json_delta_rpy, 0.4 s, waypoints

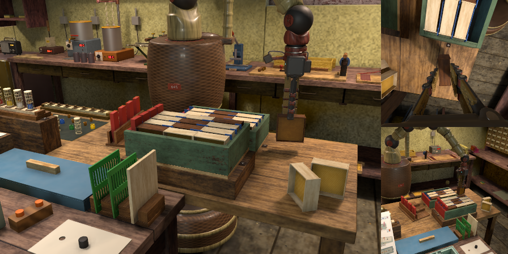R 518 497 872, 1 0 -100, -100 -9 -1, 31. Base. Camera 1604 481 1211, -90 -26 -35, -27 96 -2

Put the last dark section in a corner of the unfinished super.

{"arm": {"position": {"x": -9.6, "y": -15.9, "z": 84.2}, "rotation": {"roll": -0.2, "pitch": 0.3, "yaw": -1.5}, "grip": 0.21}}
